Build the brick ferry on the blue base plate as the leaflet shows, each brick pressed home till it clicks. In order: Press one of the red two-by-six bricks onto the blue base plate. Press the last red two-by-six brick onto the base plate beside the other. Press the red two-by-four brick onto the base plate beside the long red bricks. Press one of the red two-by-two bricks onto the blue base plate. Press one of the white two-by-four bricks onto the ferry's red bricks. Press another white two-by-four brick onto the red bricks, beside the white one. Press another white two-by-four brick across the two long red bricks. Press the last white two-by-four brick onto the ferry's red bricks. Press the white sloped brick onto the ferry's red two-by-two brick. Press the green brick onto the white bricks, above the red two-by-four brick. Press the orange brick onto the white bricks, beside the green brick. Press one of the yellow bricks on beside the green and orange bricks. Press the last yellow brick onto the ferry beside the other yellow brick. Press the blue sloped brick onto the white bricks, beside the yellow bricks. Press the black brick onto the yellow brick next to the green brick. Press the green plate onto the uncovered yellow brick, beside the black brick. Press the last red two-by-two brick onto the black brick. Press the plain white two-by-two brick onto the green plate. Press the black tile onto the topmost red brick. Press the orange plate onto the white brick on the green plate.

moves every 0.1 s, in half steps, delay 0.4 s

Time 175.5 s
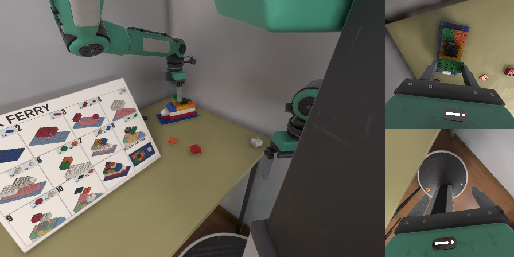C534 R565602340500600499599500512110e635539281 L485602458500600500543500410063e436522382

L504524499500502500500
L504516499
L504506499
hold
hold
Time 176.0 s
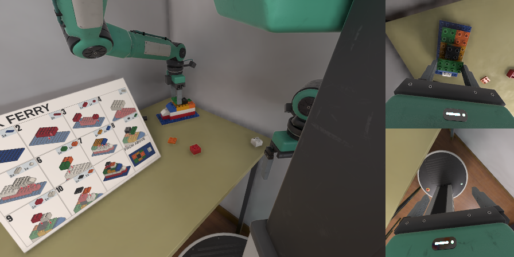C534 R565602341500600499599500512110e635540281 L485607458500600500543500410063e438523382

hold
L500500500
hold
L500500500
L499500498
L501500498
